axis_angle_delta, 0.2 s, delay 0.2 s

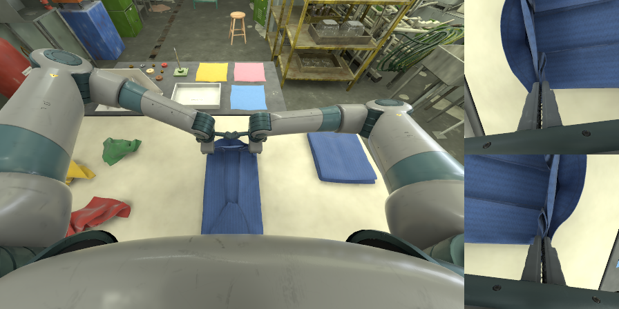R 559 -93 933, 32 0 -95, 95 0 32, 3. L 558 96 933, 32 0 -95, -95 -1 -32, 3. Base. Head 0 58. Camera 126 0 1559, 53 0 -85, 0 -100 0

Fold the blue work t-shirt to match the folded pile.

right position: -5.9 0.0 1.5; rotation: 0.01 -1.00 0.00 6.8; gripper: 0.3
left position: -5.8 0.0 1.5; rotation: -0.01 -1.00 0.00 6.9; gripper: 0.3
base: 0.0 0.0 0.0
